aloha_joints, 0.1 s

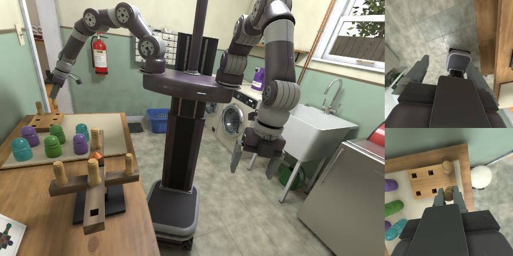R joints 96 46 45 52 40 22 -72, 57 -732 954, 20 -36 -91, -86 -51 1, 23. L joints 8 39 23 77 0 41 -8, 514 250 1039, 0 0 -100, 0 -100 0, 94. Torso joints 856. Base. Camera 932 73 1351, -89 -2 -45, -10 98 15
[0.138, 0.678, 0.409, 1.348, 0.000, 0.707, -0.138, 1.00, 1.677, 0.807, 0.777, 0.905, 0.700, 0.383, -1.257, 0.24, 0.856, 0.000, 0.000, 0.000]

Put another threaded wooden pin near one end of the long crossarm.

[0.138, 0.679, 0.408, 1.347, 0.001, 0.708, -0.138, 1.00, 1.608, 0.676, 0.783, 1.024, 0.632, 0.392, -1.199, 0.00, 0.856, 0.000, 0.000, 0.000]
